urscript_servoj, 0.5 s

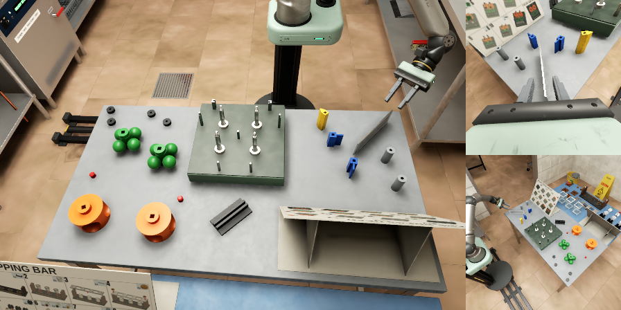R joints -46 50 2 83 -63 67 -50, 584 325 114, 60 -54 -60, -69 -72 -5, 38. Torso joints 545. Base. Camera 1370 -77 912, -56 -11 -82, -10 99 -7
servoj([-0.7999, 0.8667, 0.0396, 1.4455, -1.1029, 1.1643, -0.8670])
rq_move(167)
set_torso([0.545])
set_base([0.000, 0.000, 0.0000])

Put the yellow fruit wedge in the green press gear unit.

servoj([-0.7557, 0.7890, -0.0123, 1.5204, -0.9686, 1.0212, -0.2724])
